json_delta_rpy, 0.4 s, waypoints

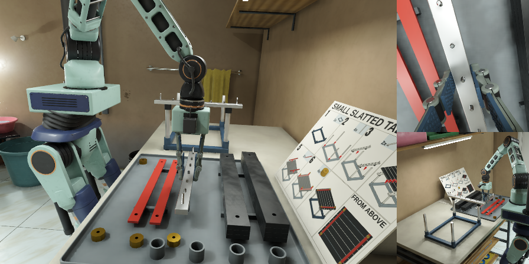R 438 -268 62, 0 0 -100, 100 -2 0, 27. Base. Camera 474 -890 362, -2 96 -28, 100 4 5

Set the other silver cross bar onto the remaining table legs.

{"arm": {"position": {"x": 2.1, "y": 77.2, "z": 135.8}, "rotation": {"roll": 0.2, "pitch": 0.3, "yaw": -17.4}, "grip": 0.12}, "base": {"forward": 0.0, "left": -0.2, "turn_left": 0.0}}
